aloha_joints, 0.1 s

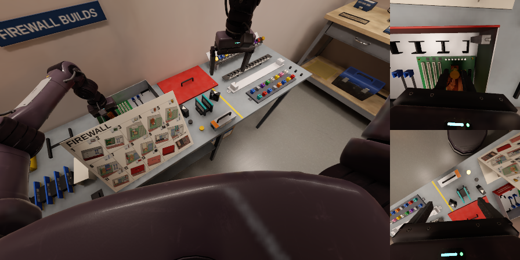R joints 135 28 -132 89 -74 39 142, 536 -203 339, 0 0 -100, 0 100 0, 110. L joints 69 36 -70 45 -83 -17 116, 595 353 65, 0 0 -100, -37 93 0, 31. Torso joints 812. Base. Camera 122 -10 665, 48 -8 -87, -17 -99 0
[1.205, 0.632, -1.220, 0.779, -1.443, -0.296, 2.029, 0.28, 2.358, 0.481, -2.299, 1.549, -1.292, 0.682, 2.479, 1.00, 0.812, 0.000, 0.000, 0.000]

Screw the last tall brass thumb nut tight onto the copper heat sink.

[1.193, 0.629, -1.187, 0.775, -1.453, -0.320, 2.202, 0.28, 2.358, 0.481, -2.299, 1.549, -1.292, 0.682, 2.479, 1.00, 0.812, 0.000, 0.000, 0.000]
